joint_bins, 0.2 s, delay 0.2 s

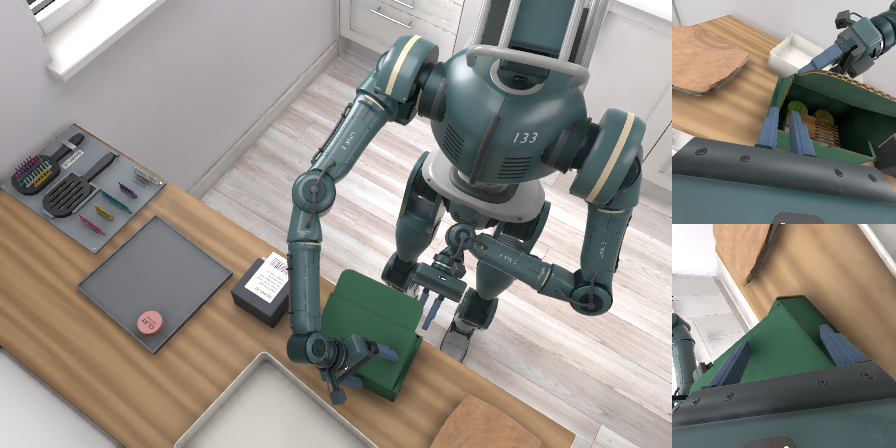R joints 75 11 -104 40 137 -75 -34, 524 -26 103, -35 57 -74, 63 -44 -64, 96. L joints 23 20 -82 117 -39 -91 88, 386 18 123, 91 0 -41, 6 -99 13, 16. Torso joints 497. Base. Camera 919 97 1380, -45 -25 -86, -48 88 0

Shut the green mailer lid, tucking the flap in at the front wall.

128 128 128 127 128 128 128 222 126 133 143 140 159 134 127 37 128 128 128 128
